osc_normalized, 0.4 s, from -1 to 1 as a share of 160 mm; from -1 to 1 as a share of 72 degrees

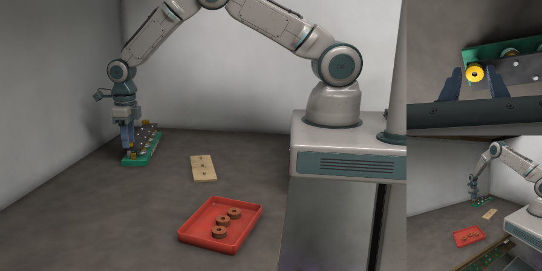R 664 52 874, 1 -1 -100, 9 -100 1, 38. Base. Camera 169 1090 1252, 23 -92 -31, -97 -23 -3

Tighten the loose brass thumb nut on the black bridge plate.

[0.003, -0.003, -0.002, 0.000, 0.005, 0.662, 0.31, 0.000, 0.000, 0.000]
